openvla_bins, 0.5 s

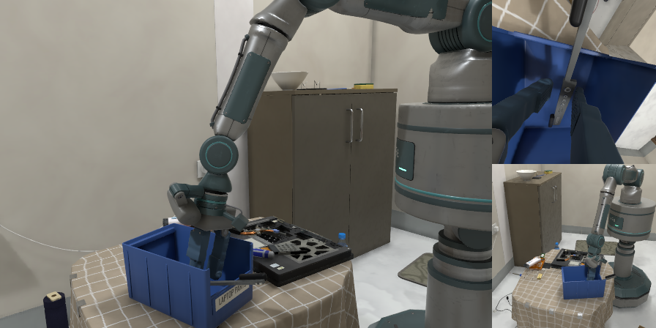R -98 225 739, -19 98 5, -63 -8 -78, 37. Camera 420, -3 -98 -18

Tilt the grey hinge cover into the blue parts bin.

131 65 117 128 128 128 104
